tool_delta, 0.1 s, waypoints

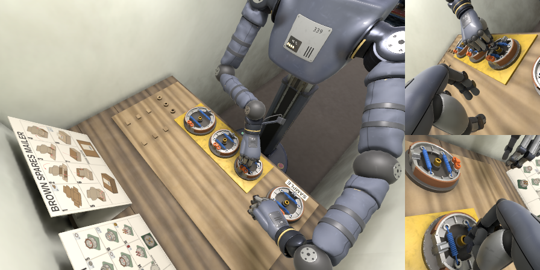R 221 728 354, 0 100 -6, -7 -6 -100, 0, tips 21 44 81, 17 47 124, 6 43 74, -10 40 67, -23 39 60. L 204 655 136, -17 97 17, 24 21 -95, 31, tips 15 -24 124, 24 -70 125, 7 -70 126, -10 -40 66, -22 -39 60. Base. Camera 800, 3 83 55, 100 -3 0

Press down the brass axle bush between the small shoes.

R497499498503500499500t500500500i498508502m500501501r500500501l500499500 L499501501500500500499t500500500i500501500m500500500r500500499l500500500 B500500500
